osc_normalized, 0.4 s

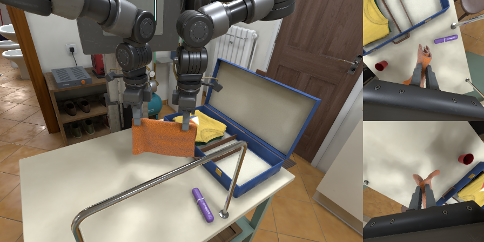R 356 -55 250, 0 1 -100, -87 49 1, 10. L 433 79 251, 0 1 -100, 87 -49 0, 12. Base. Camera 921 -190 624, -75 39 -54, 42 91 7

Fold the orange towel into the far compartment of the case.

[0.105, 0.110, 0.114, 0.065, -0.014, 0.266, 0.96, -0.047, 0.168, 0.110, 0.043, -0.009, 0.266, 0.87, 0.000, 0.000, 0.000]
